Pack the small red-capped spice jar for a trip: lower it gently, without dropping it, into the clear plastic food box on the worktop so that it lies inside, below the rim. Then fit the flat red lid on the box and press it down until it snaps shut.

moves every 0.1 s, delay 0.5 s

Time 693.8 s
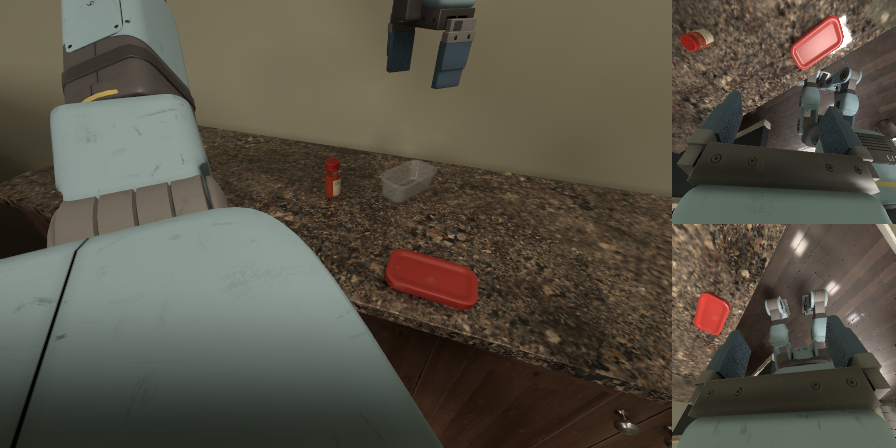C540 R598543281500600500542500409094e625512185 L532527360500600500542500409094e433490374

hold
L499503502499502502500
L497508504499505505500
L493517509498510509500
L490527514496515514500
L487535518496519519500
L486539521496522523500e522491502
L485540523498524524500e528473492
L485539524500524524500e534468489
L485538524502524524500e541470488
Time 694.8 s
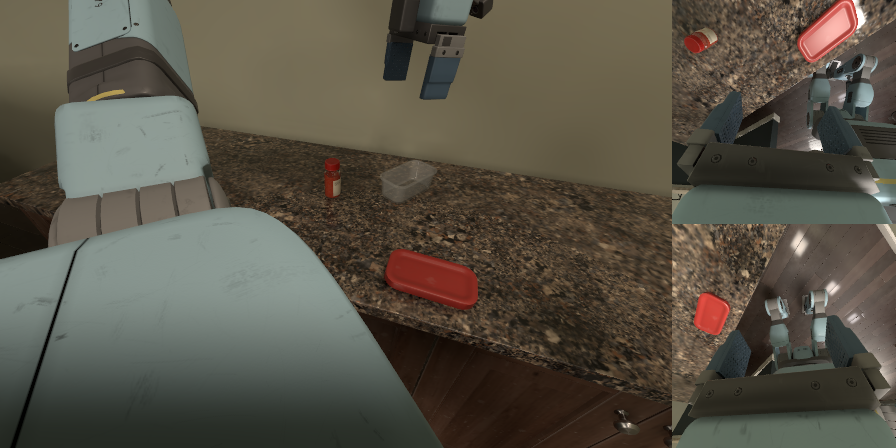C540 R598543281500600500542500409094e625512185 L530532363490599498532502405094e435491375

L485540526505524524500e544481493
L486540527507524523500e542494500
L487539527509524522500e540504506
L487538527511524521500e539510508
L489538527513525520500e542512506
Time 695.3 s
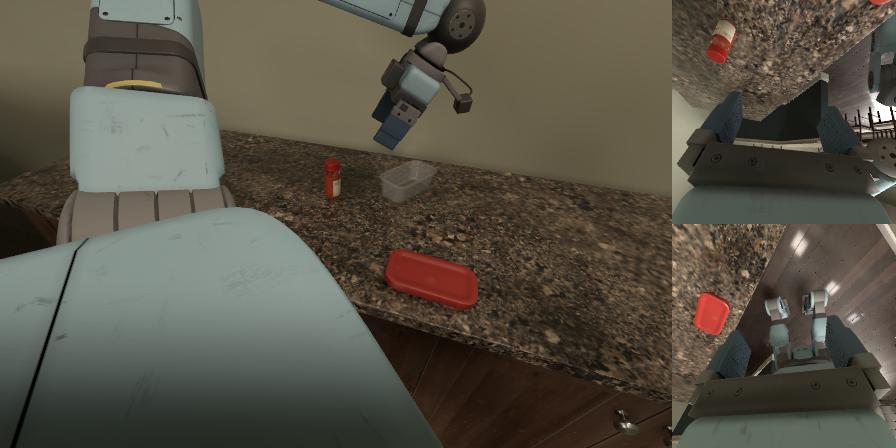C540 R598543281500600500542500409094e625512185 L522554375449586508488502401094e448484374

L490537526514524518500e545512504
L490534525514522516500e536522509
L490530521512519513500e523527513
L491525517509514509500e518521509
L494516512506509505500e513513504
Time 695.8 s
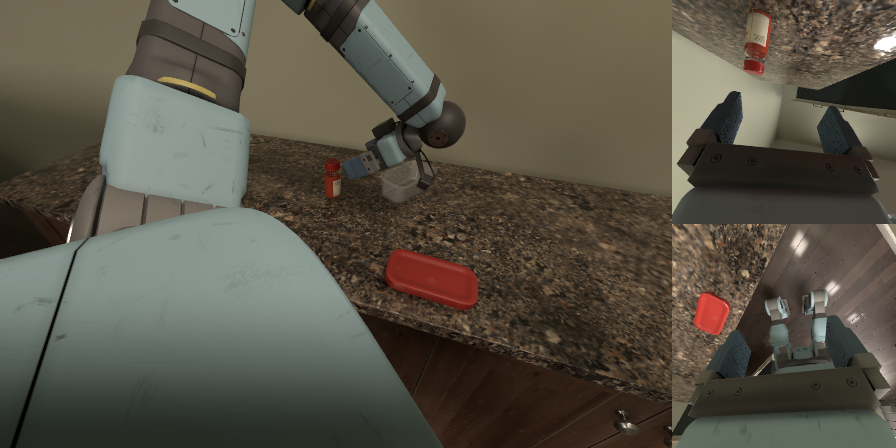C540 R598543281500600500542500409094e625512185 L514577391430549552441502420094e477483375

L497508506e506507502
L499503502501501500500
hold
L499501500
hold
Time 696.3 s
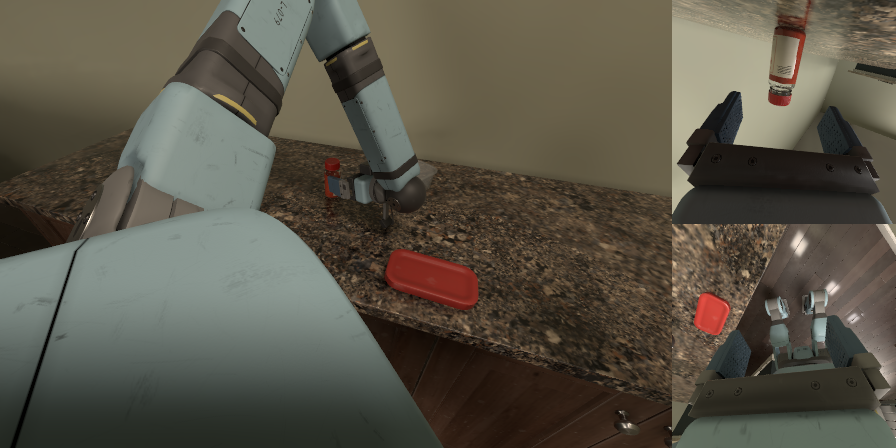C540 R598543281500600500542500409094e625512185 L509592401442522578419499441094e489492378

hold
L498502503
L494505509500500500493
L489509515
L486511520
L486510520
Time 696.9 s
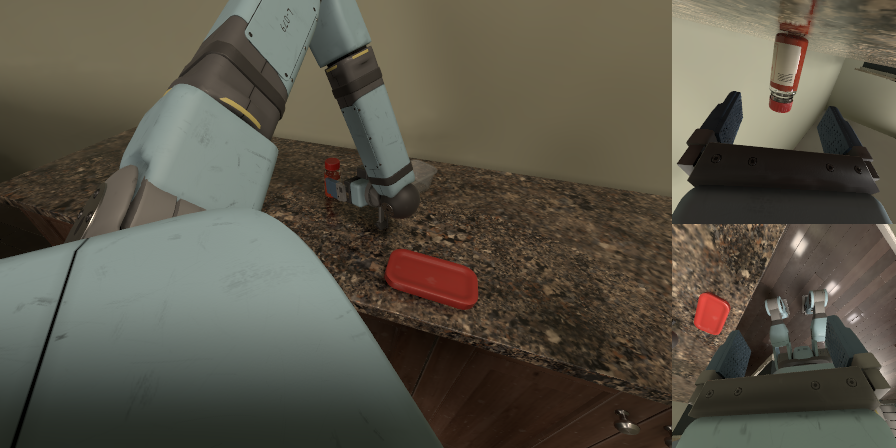C540 R598543281500600500542500409094e625512185 L508593403444521580418500442094e491494379

L487509518500500500493
L490506515
L493504511500500500493
L496502506
L498501502500500499493
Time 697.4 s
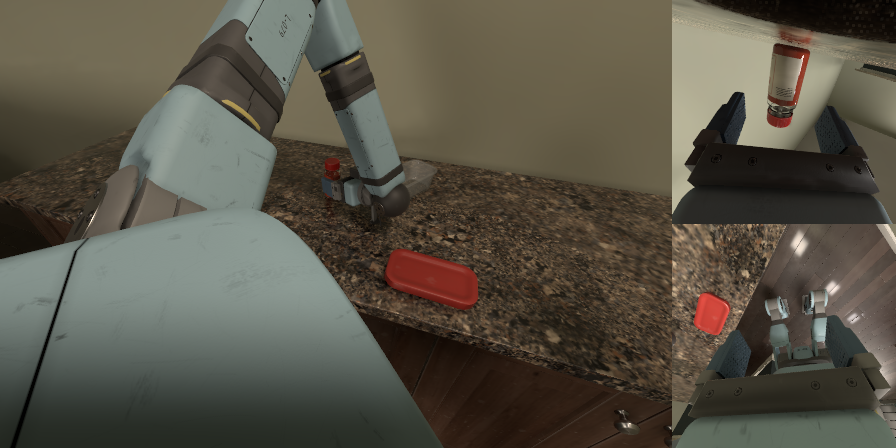C540 R598543281500600500542500409094e625512185 L504596409443520580418500442087e488496381

hold
L500500500500500500493
hold
L500500500500500500493
hold
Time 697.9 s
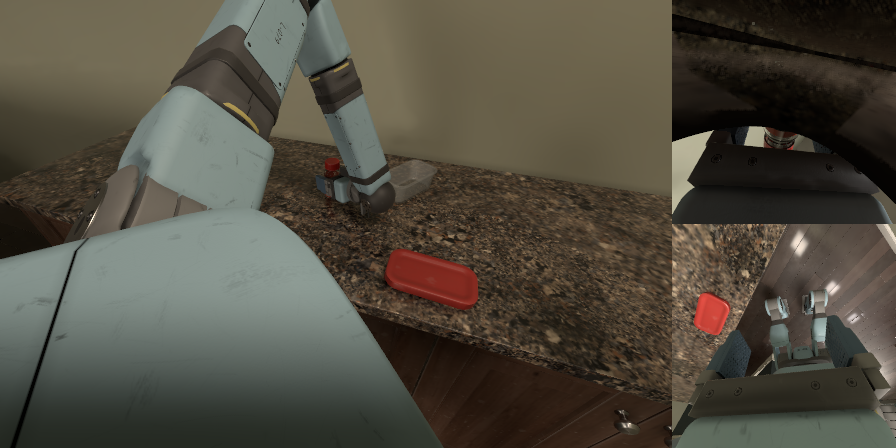C540 R598543281500600500542500409094e625512185 L499600416443520580418500442073e485499383

L500500500500500500493
hold
L500500500500500500493
hold
L500500500500500500493
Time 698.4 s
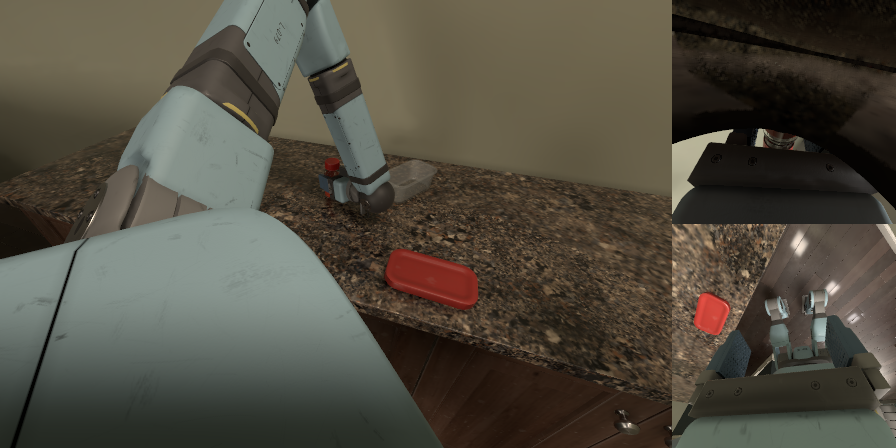C540 R598543281500600500542500409094e625512185 L499600416443521580418500442052e485499383

hold
hold
L500500500500500500504
hold
hold
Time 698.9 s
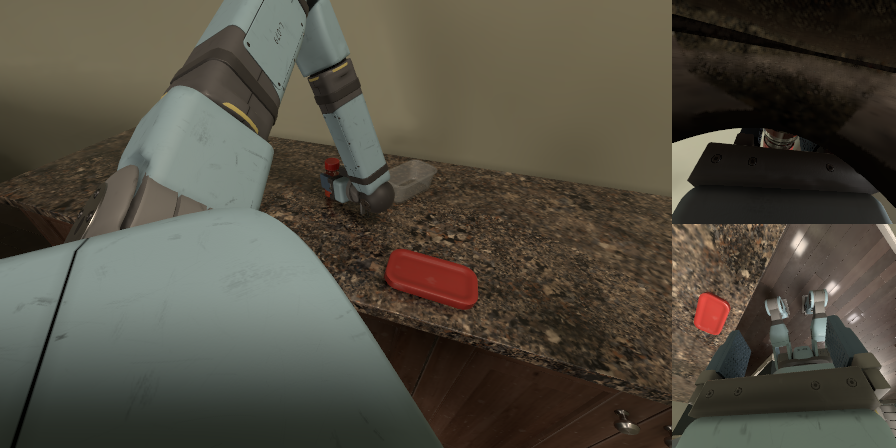C540 R598543281500600500542500409094e625512185 L499600416443521580418500442042e485499383

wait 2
L500495500
L501490499499500500500
L502484499497497498500
L503479499496493495500
L504476499493488492500
L506475499490485490500
L508475498488483488500
L509476497488482486500e471493496
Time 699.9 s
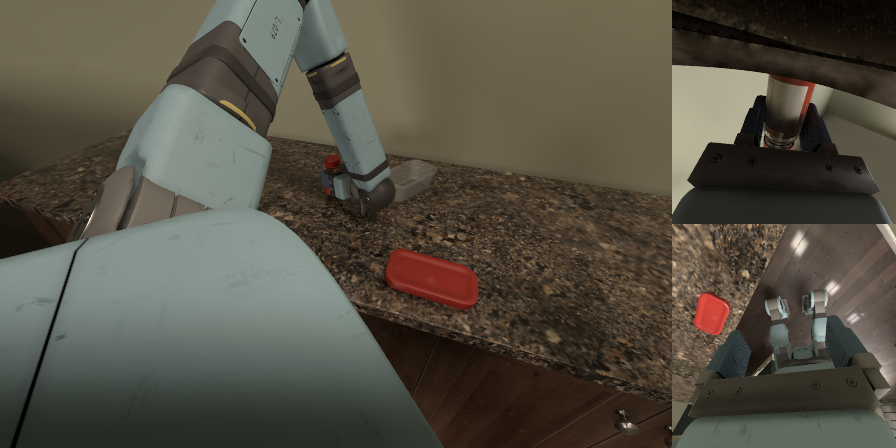C540 R598543281500600500542500409094e625512185 L499596416442523578419500441042e482495382

L511479498489481485500
L515482499491481484500
L519488499492481484500
L524494500493481483500
L528498500495480482500
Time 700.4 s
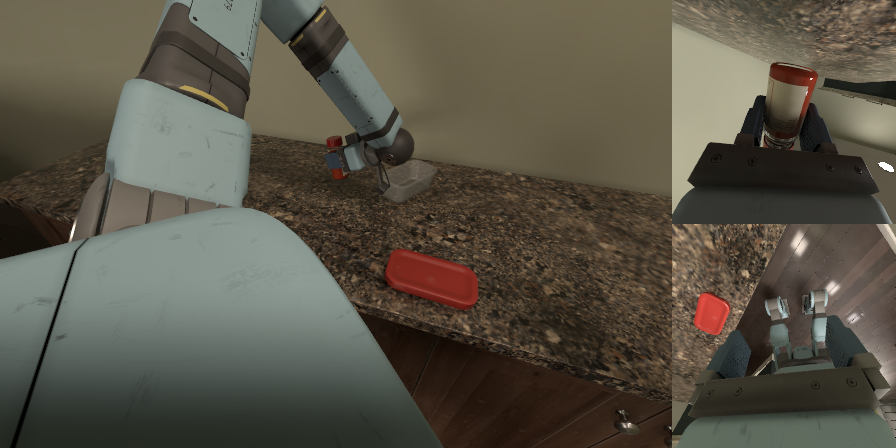C540 R598543281500600500542500409094e625512185 L503584415432546556437501423042e469489379

L530500501496480481500
L531501501497481481500
L532501502498481480500
L533501502500481480500
L533501502502480480500
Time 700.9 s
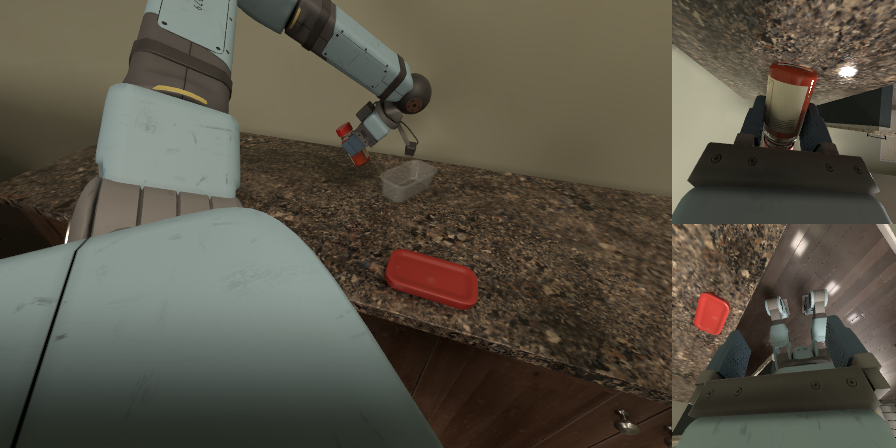C540 R598543281500600500542500409094e625512185 L513577414437574522470502405042e459492381

L533501503503480481500
L532502504504481481500
L529506504505481481500
L526511503507481481500
L521517503508481482500e493506502
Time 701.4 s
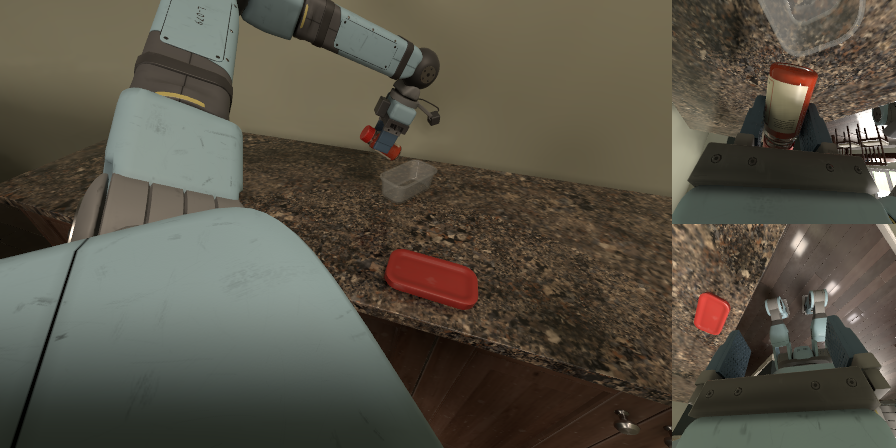C540 R598543281500600500542500409094e625512185 L532577415468595498512502401042e458500385

L518521503508482484500
L513521502507486488500
L508518502506491491500
L504512501503495495500
L501507500501498498500
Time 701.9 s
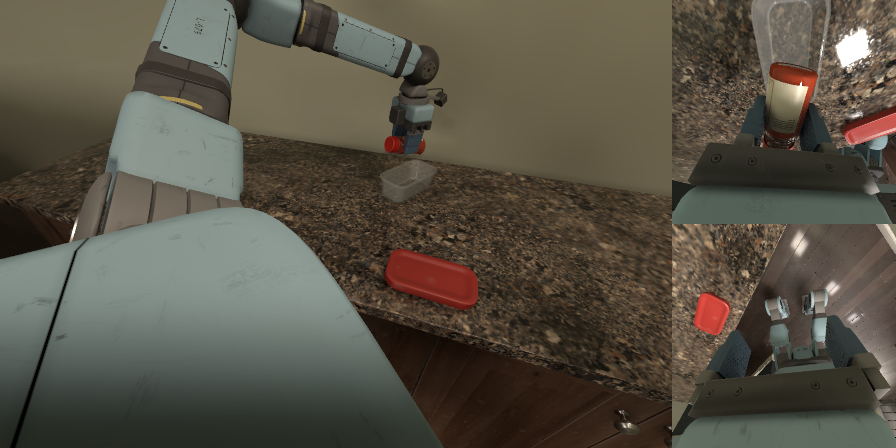C540 R598543281500600500542500409094e625512185 L547581417500600502544501410042e456504386

hold
hold
hold
L500504500
L500509501
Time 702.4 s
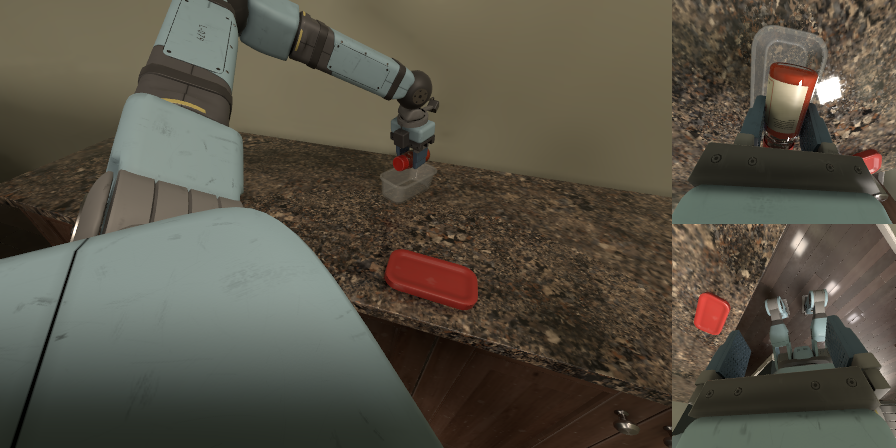C540 R598543281500600500542500409094e625512185 L552590418516598512561500421042e455506387

L500515501
L500518501
L500520500
L500520500
L500519500
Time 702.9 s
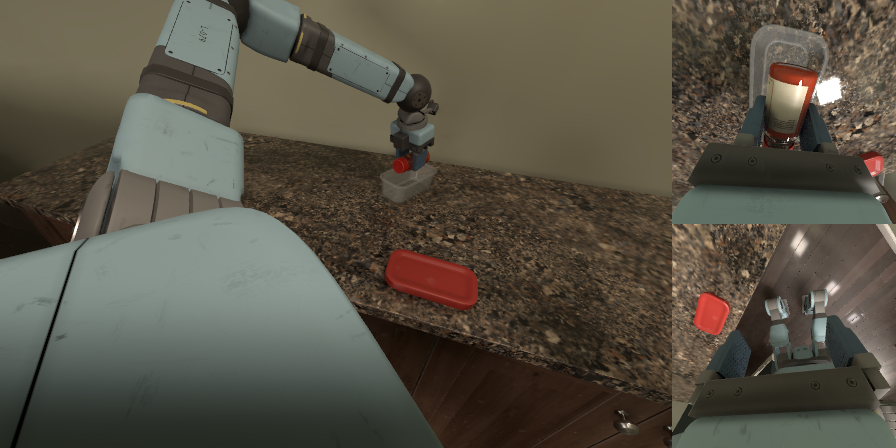C540 R598543281500600500542500409094e625512185 L552592418516598513561500421042e456507387

L500518500
L500514500
L500509500
L500506499
L500504499500500500510
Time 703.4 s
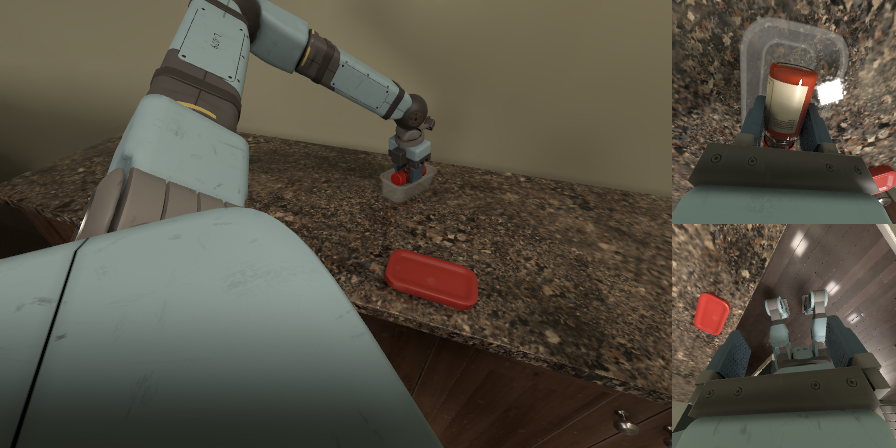C540 R598543281500600500542500409094e625512185 L552602419516598512561500421042e459510389

L500502500
hold
L500497500500500500496
L500492500
L500484500
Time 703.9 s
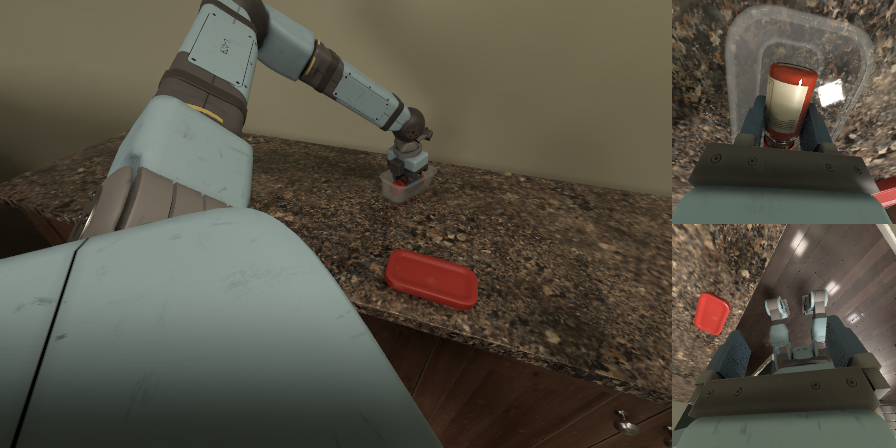C540 R598543281500600500542500409094e625512185 L552609419516598513561500421042e462512389

L499478499
L500474499
L500472500
L500475501
L500482501
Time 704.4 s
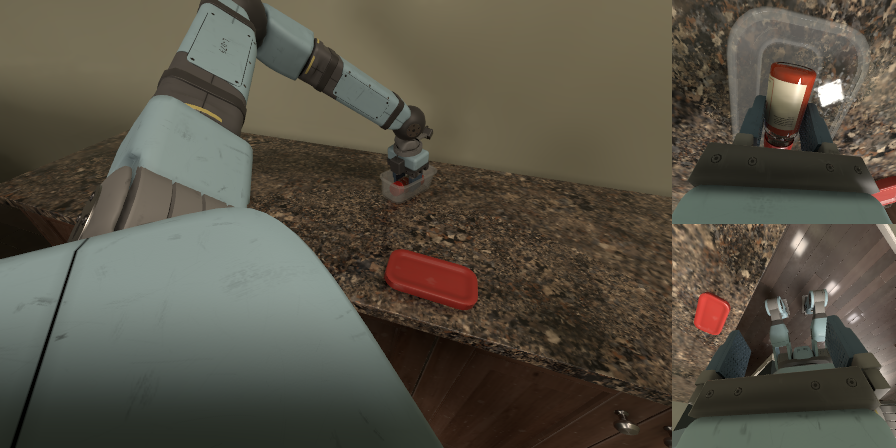C540 R598543281500600500542500409094e625512185 L552607419516598512561500421043e462511389

L500491500
hold
L500500500
hold
L500500499500501500500
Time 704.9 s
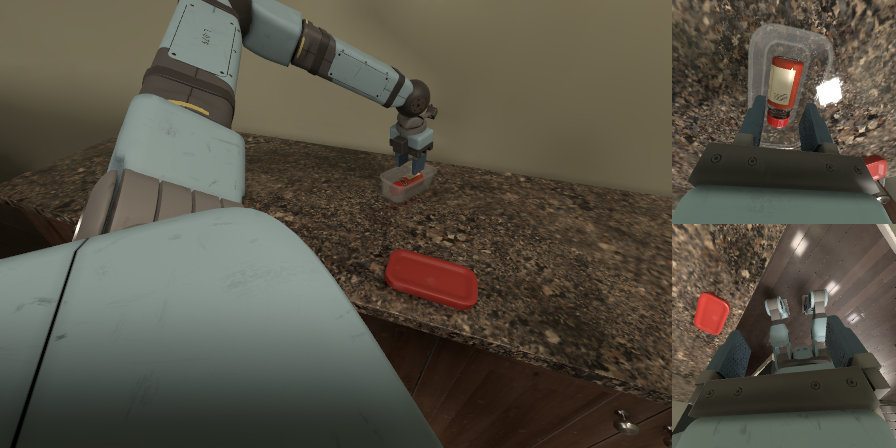C540 R598543281500600500542500409094e625512185 L552592419516598513561500421043e456508388

L497499493500503501500
L493497484499506501533
L488495471499512502500
L482494458498517503500e475503496
L478495448498520504500
L475497442498523505500
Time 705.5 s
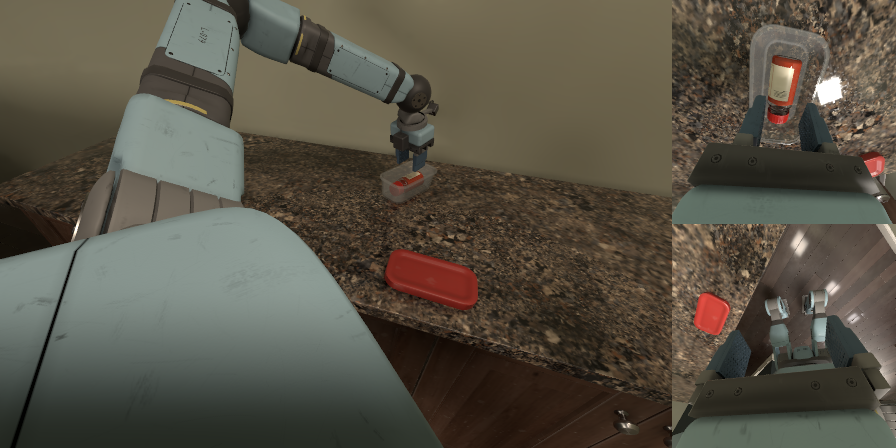C540 R598543281500600500542500409094e625512185 L552592418516598512560500420043e456508388

L473499440498525505500
L473502439499525505500
L473504438499525506500
L473505439499525506500e491498496
L475509443500524505500
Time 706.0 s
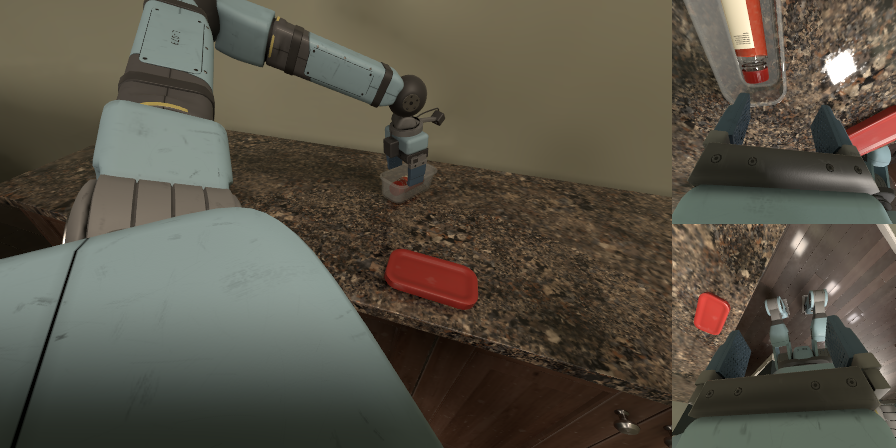C540 R598543281500600500542500409094e625512185 L541589394513599505531501405076e441510386

L477514450500521505500
L482517462500517504500
L488517474500512503500
L494513485499507502500
L497508494
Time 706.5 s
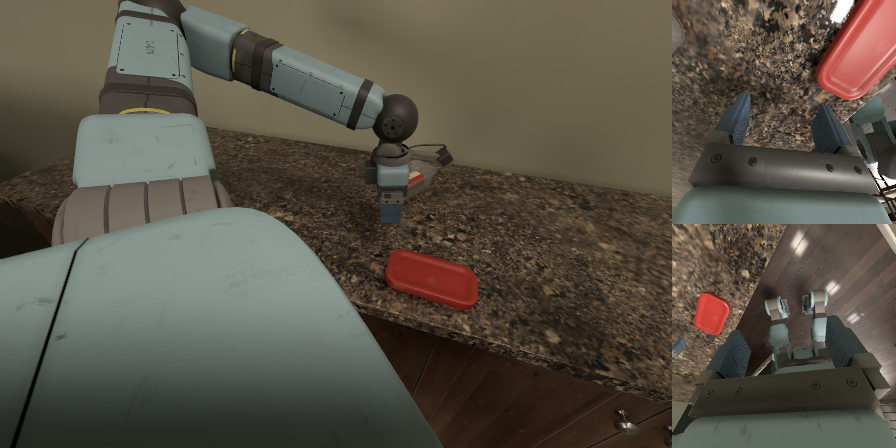C540 R598543281500600500542500409094e625512185 L528591364505600500488501401076e433514384

L499504498500501500500
hold
hold
hold
L502505500
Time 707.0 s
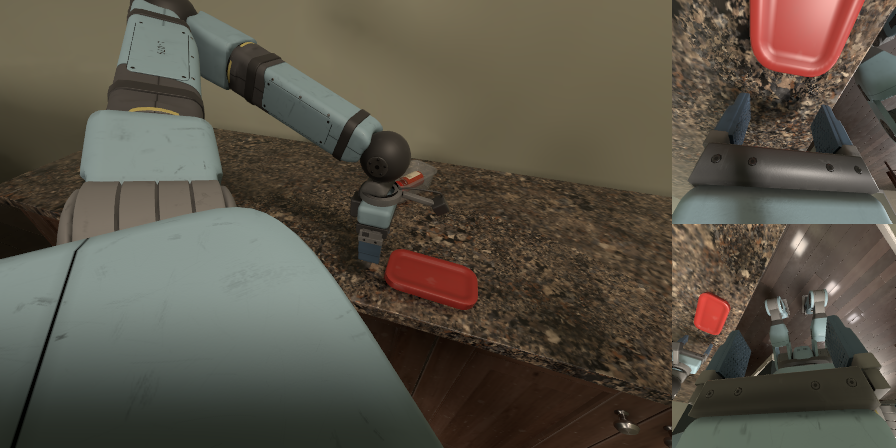C540 R598543281500600500542500409094e625512185 L521598348500600500465500406076e436514385

L503512499
L505519498500499500500
L506522497
L507520497
L506515497
L505509498
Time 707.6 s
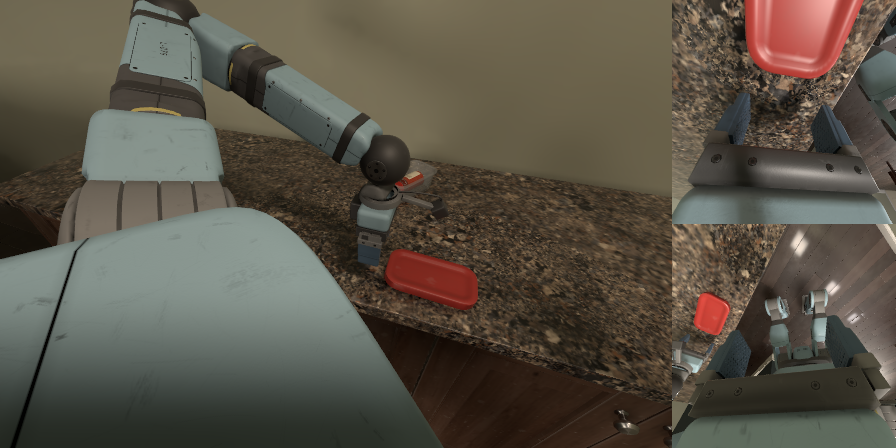C540 R598543281500600500542500409094e625512185 L521600348500600500464500407076e437514386

L503505499500500500495
L502503499
hold
L500500500500500500495
hold
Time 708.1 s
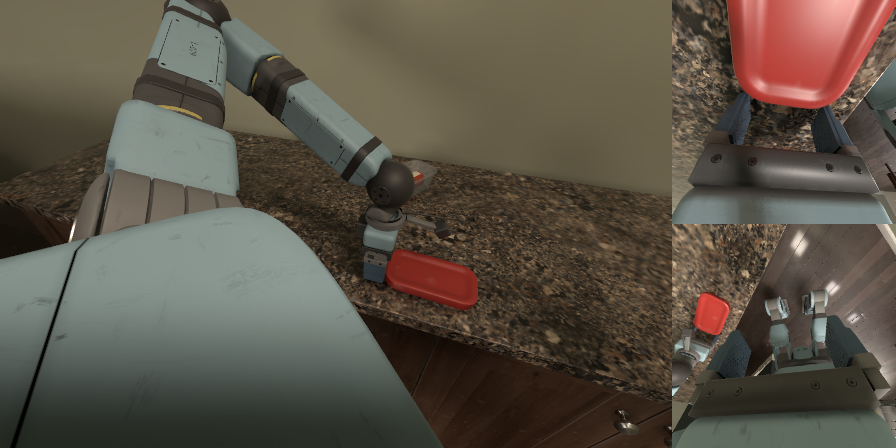C540 R598543281500600500542500409094e625512185 L524610347500600500465500406076e448513388

L499500500500500500495
hold
L500500500500500500495
hold
L500500500500500500495
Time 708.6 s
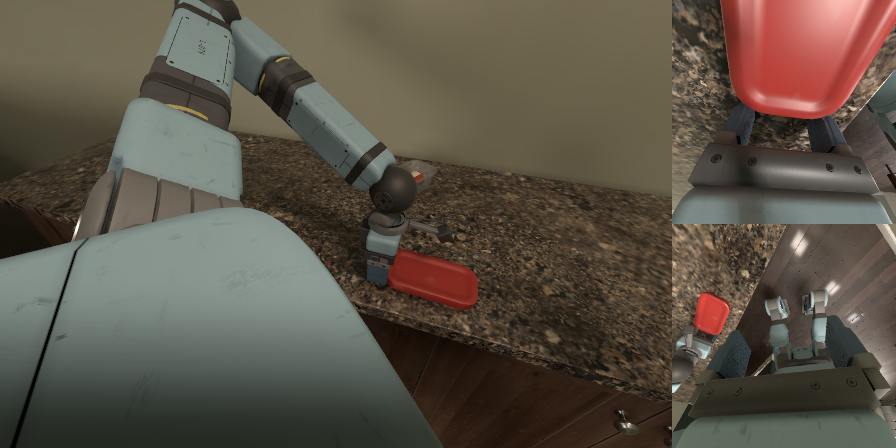C540 R598543281500600500542500409094e625512185 L525612346500600500465500406066e452513389

hold
L500500500500500500495
hold
hold
hold
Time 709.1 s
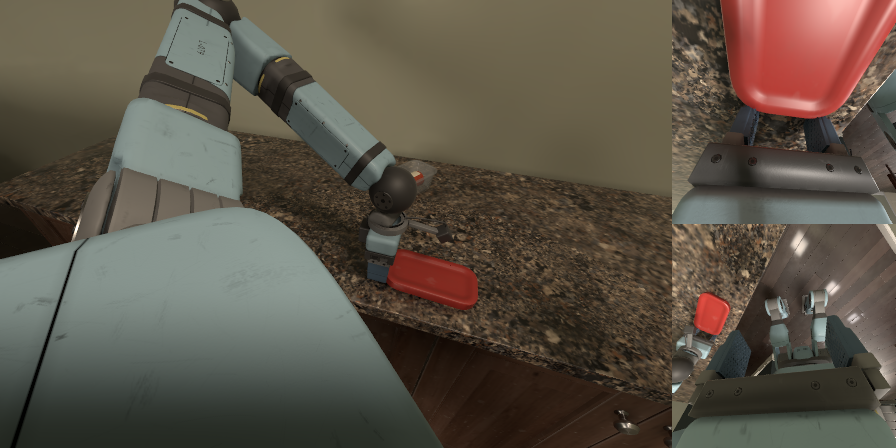C540 R598543281500600500542500409094e625512185 L525612346500600500465500406056e451513389

L500500500500500500495
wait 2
L500497500
L500492501499499500500
L500484505499496499500
L501477510499493499500
L502472518498487499500
L502470527497482498500
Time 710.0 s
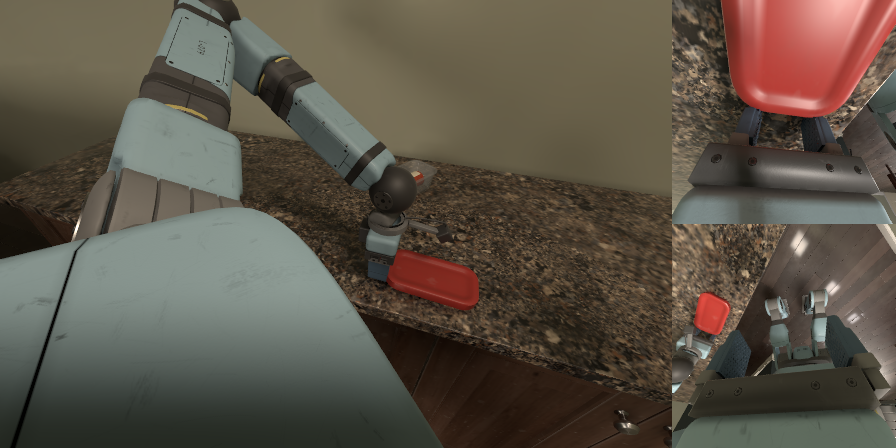C540 R598543281500600500542500409094e625512185 L525612346500600500465500406049e451513389

L503475536497479497500
L503482542497478497500e475509493
L504488547497477497500e485493492
L504490550498476496500
L504492551499476496500
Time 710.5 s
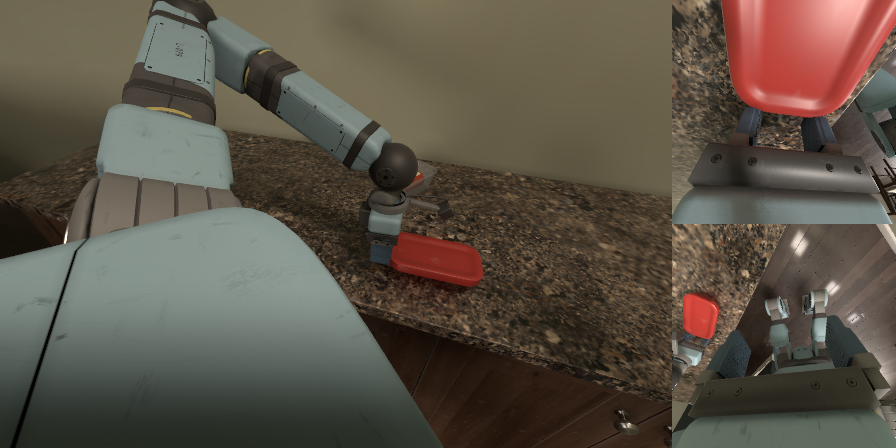C540 R598543281500600500542500409094e625512185 L526600353502600497480498402049e435519386

L504493552499476496500
L504497550499477496500
L504500545499479496500
L503504535499484497500
L502507525500488497500
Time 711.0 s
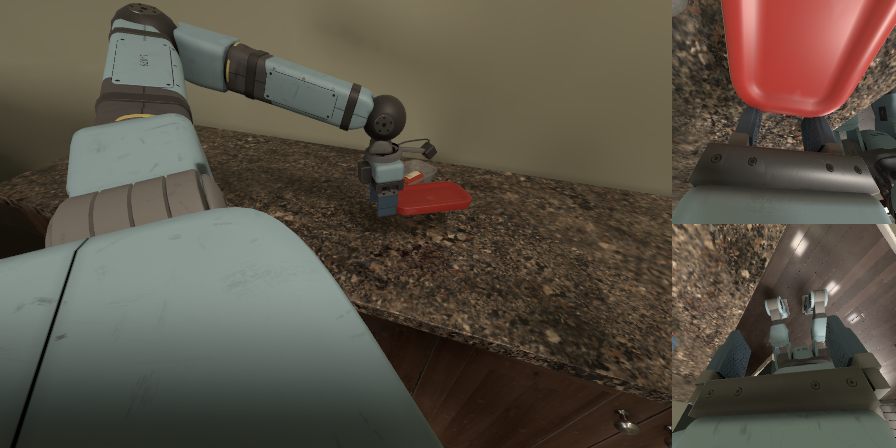C540 R598543281500600500542500409094e625512185 L527592374509599494519492402049e427518383

L501507514501493498500e501502501
L501506505e501501501
L501503501e501501501
L500501500500500500500
hold
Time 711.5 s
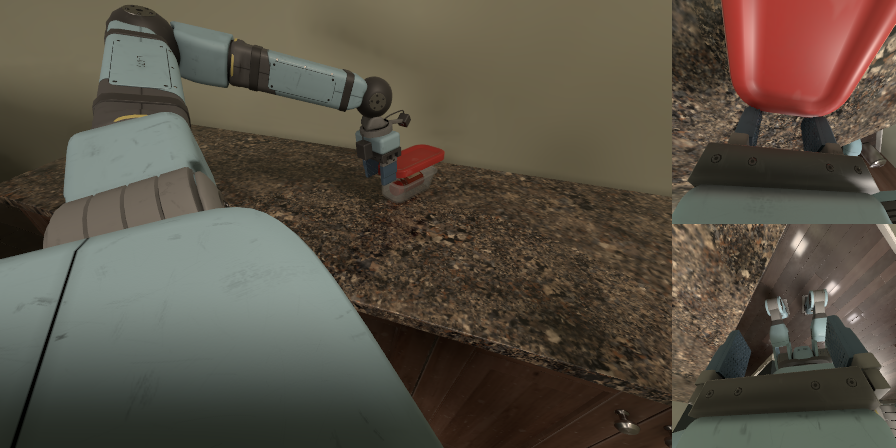C540 R598543281500600500542500409094e625512185 L530591401519598497557486419049e426521383

hold
L501504500
L501509501
L500513501
L500514501
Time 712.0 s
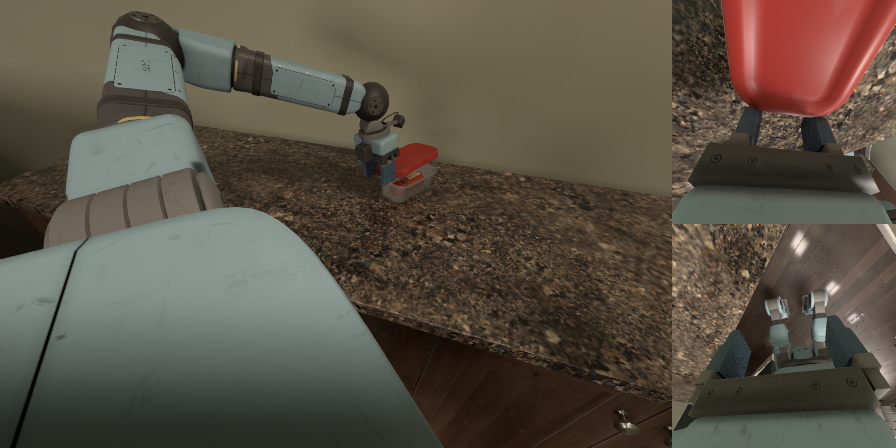C540 R598543281500600500543500409094e625512185 L530593403520598498560486421049e426522384

L502512499
L504508498
L506503498
L507501497
L508500499500501500500
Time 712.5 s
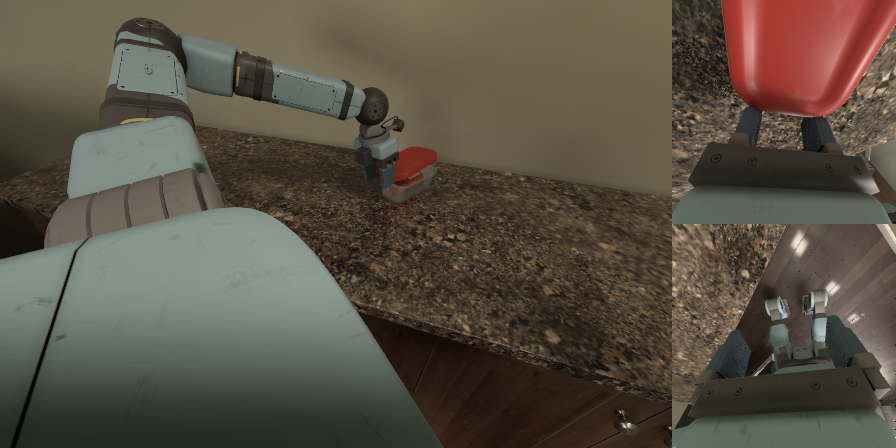C540 R598543281500600500542500409094e625512185 L530597404520598498560486421049e427524384

Re500500499 L507499502500501501500e500555502
L503500503500500503500e501562500
L501502502501499504500
L503501500503500505500
L503501499503500505500
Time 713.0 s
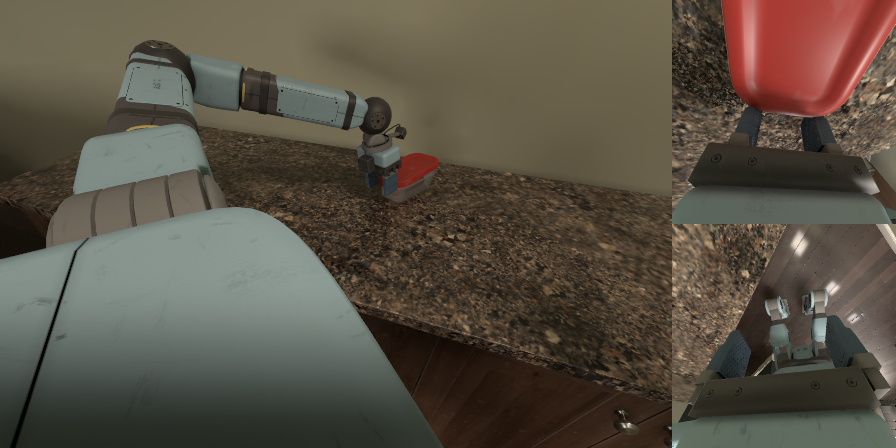C540 R598543281500600500542500409094e625512185 L532600403520598498560486421049e427532386

L502501500503500505500
L501501500502500505500
L501501500502500504500
L501501499502500504511
hold
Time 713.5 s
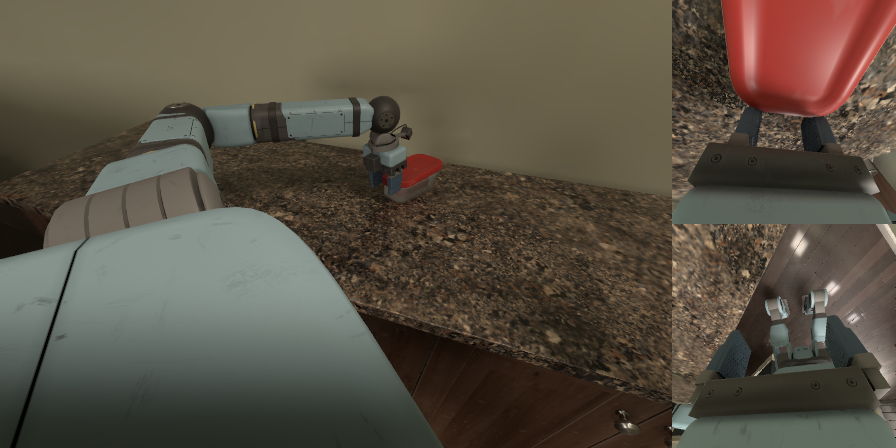C540 R598543281500600500543500409094e625511185 L535600403514599500560491421049e430558386

hold
hold
L500499500
L500496500499500501500
L499491499498500502500
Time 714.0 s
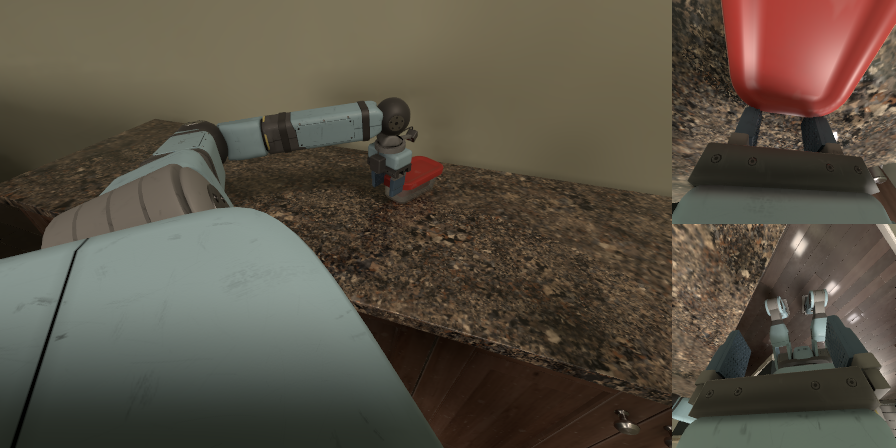C540 R598543281500600500542500409094e625511185 L535601403505600504561500421050e434565387

L500485500497500503500
L503481503497500503500
L512484509
L520488516500500501500e530514504
L527493521500500501500e534507506
L530497523e535502506
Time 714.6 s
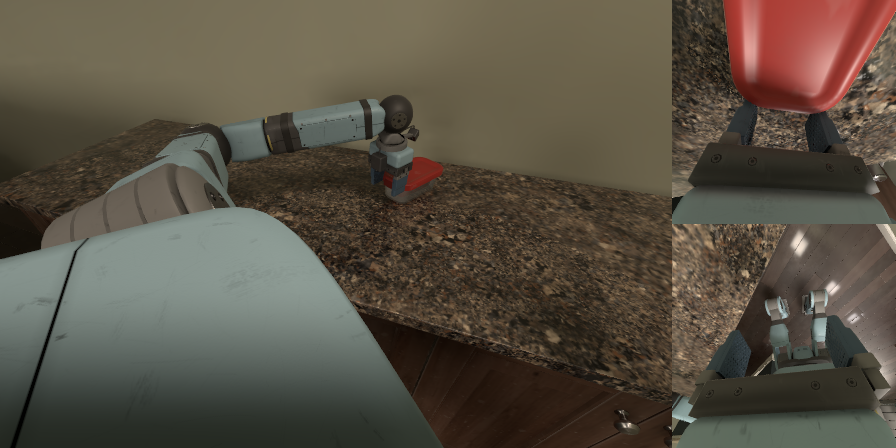C540 R598543281500600500542500409094e625511185 L535599403503600503561500421060e435566387

L529499522e535504504
L526501520e530501503
L517503514e519499502
L508503507e507495502
L503502502e501497501
